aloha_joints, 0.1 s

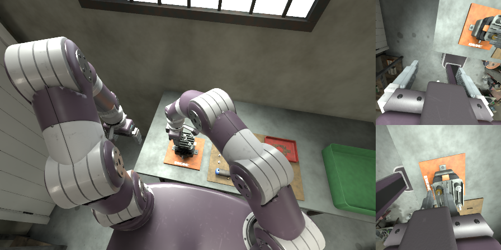R joints -45 52 18 74 0 35 -46, 396 148 976, 0 1 -100, 100 1 0, 26. L joints 31 3 36 117 0 25 -31, 300 333 1084, -1 0 -100, 0 -100 0, 94. Torso joints 858. Base. Camera 11 17 1721, 54 11 -84, 21 -98 0
[0.538, 0.060, 0.624, 2.035, -0.003, 0.429, -0.532, 1.00, -0.785, 0.905, 0.322, 1.295, 0.005, 0.611, -0.796, 0.27, 0.858, 0.000, 0.000, 0.000]

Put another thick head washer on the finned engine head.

[0.537, 0.059, 0.624, 2.036, -0.003, 0.428, -0.531, 1.00, -0.773, 0.827, 0.315, 1.341, -0.006, 0.655, -0.798, 0.27, 0.858, 0.000, 0.000, 0.000]
